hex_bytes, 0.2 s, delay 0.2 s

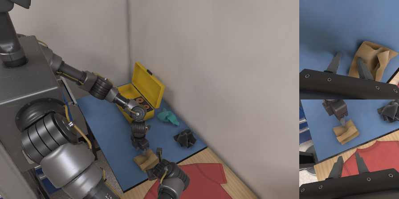R 59 933 567, -10 85 52, 94 -9 33, 34. L -22 1058 773, 5 100 0, 66 -3 -75, 45. Base. Camera 1072, 2 65 76, 100 -3 0

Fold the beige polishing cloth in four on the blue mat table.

800800800800800800AFB7FF86D7F380080080096E800800800
